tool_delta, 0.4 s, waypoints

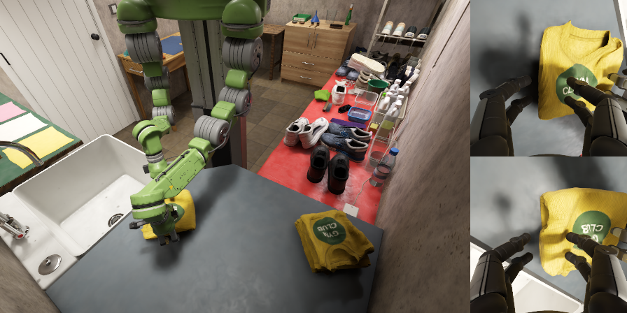R -306 712 555, 7 97 -25, 27 -26 -93, 56, tips 19 -36 147, 18 36 147, -18 36 147, -18 -36 147. L -260 711 395, -8 96 27, -27 -28 92, 55, tips 18 36 146, 18 -36 146, -18 -36 147, -18 36 147. Base. Camera 1621, -3 69 72, 100 5 0

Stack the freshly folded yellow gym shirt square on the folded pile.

R501496529499499501501t500501500i500499500m500499500r500501500 L501494528500500501501t500499500i500501500m500500500r500499500 B500500500
